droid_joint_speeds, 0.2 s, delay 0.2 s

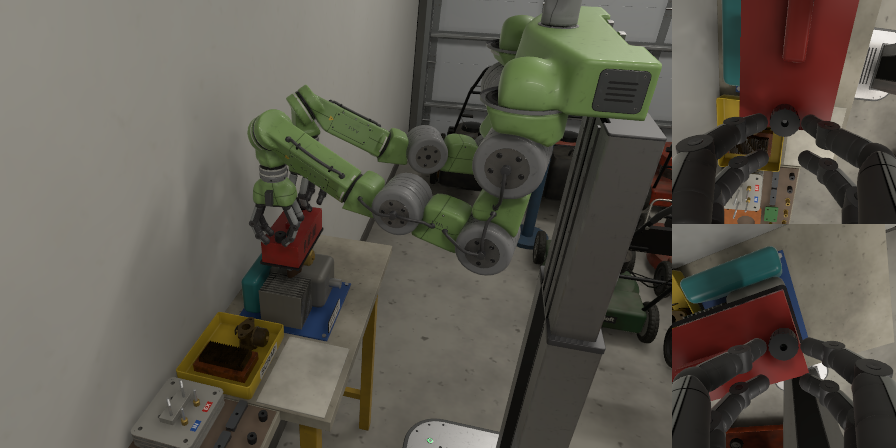R joints -16 4 81 32 108 162 -129, 533 -69 1138, 0 0 -100, -30 -96 0, 29, tips 19 -23 147, 18 23 147, -18 22 146, -18 -22 146. L joints -11 5 84 26 115 154 131, 550 106 1137, 0 0 -100, -100 -8 0, 29, tips 19 22 147, 18 -22 147, -18 -22 147, -18 22 146. Torso joints 842. Base. Camera 156 1040 1771, 23 -83 -51, -96 -27 0

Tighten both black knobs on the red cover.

[0.05, -0.03, 0.17, -0.26, 0.27, -0.31, -1.01, 0.88, 0.000, 0.014, 0.000, 0.000, -0.007, 0.000, 0.000, -0.008, 0.000, 0.000, 0.005, 0.000, -0.04, -0.01, -0.20, 0.28, -0.36, 0.36, 0.93, 0.95, 0.000, -0.010, 0.000, 0.000, 0.011, 0.000, 0.000, 0.008, 0.000, 0.000, -0.008, 0.000, 0.000, 0.000, 0.000, 0.00]
